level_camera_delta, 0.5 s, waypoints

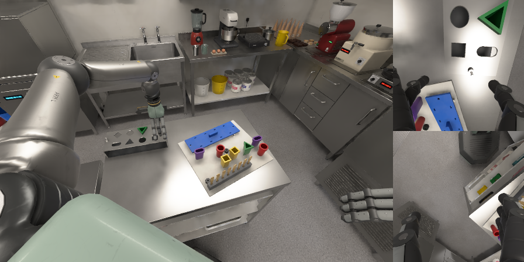R 414 385 82, 0 100 0, -90 0 43, 126, tips 0 -75 145, 23 74 147, 0 74 147, -23 74 147. L -197 602 592, 1 100 -3, -19 3 98, 102, tips 0 62 145, 23 -100 131, 0 -58 147, -23 -103 129. Base. Head 25 47. Camera 752, 0 74 68, 100 0 0

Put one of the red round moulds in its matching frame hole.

R501500500500500500500 L642500457499531501471t500487500i500497497m500517500r500501500 E499500
